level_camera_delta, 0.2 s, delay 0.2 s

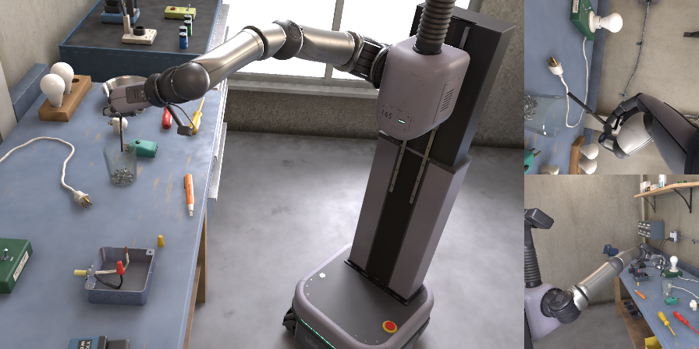R -266 539 896, -44 69 57, -88 -20 -43, 0, tips 15 30 90, 16 42 92, 6 38 52, -9 36 47. Camera 1612, 4 60 80, 100 -7 0

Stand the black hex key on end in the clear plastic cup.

R474492516531473502500t501510495i502490493m500500500r500499501
